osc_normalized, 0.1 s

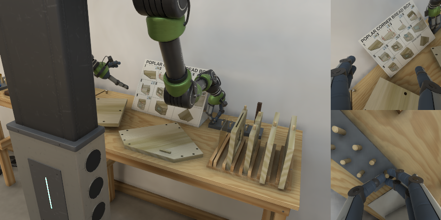R 655 -248 30, 0 0 -100, -79 62 0, 0, tips 0 -8 145, 12 11 147, -12 4 145. L 501 206 233, 86 -33 -40, -50 -67 -54, 126, tips 0 75 145, 12 -74 147, -12 -74 147. Base. Camera -595 -559 654, 82 39 -42, 44 -90 2

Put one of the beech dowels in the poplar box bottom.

[0.000, 0.006, 0.039, 0.000, 0.000, 0.000, 1.00, 0.000, 0.000, 0.000, 0.000, 0.000, 0.000, 0.000, 0.000, 0.000, 0.000, 0.000, 0.000, 0.000, 0.000, 0.000, -1.00, 0.000, 0.000, 0.000, 0.000, 0.000, 0.000, 0.000, 0.000, 0.000, 0.000, 0.000, 0.000]
